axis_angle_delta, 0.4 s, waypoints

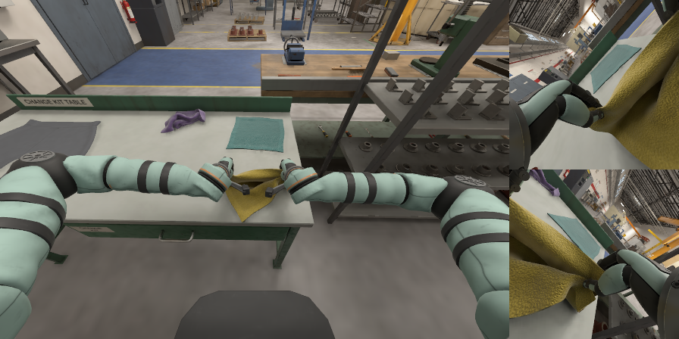R 509 -100 291, 28 0 -96, 96 0 28, 0, tips 16 34 104, 19 48 105, 7 44 104. L 509 86 297, 26 0 -97, -97 0 -26, 0, tips 13 -35 103, 18 -46 105, 5 -45 104. Base. Head 0 42. Camera 141 0 751, 65 0 -76, 0 -100 0

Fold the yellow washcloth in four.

right position: 0.0 0.0 -3.8; rotation: -0.02 -1.00 0.00 1.9; thumb: 0.3 3.4 -2.1; index: -0.4 -2.5 -1.4; middle: -0.2 -1.1 -0.6
left position: 0.0 0.0 -2.8; thumb: 0.4 -3.2 -2.0; index: -0.3 2.3 -1.3; middle: -0.1 1.2 -0.6
base: 0.0 0.0 0.0
head: -0.2 0.0
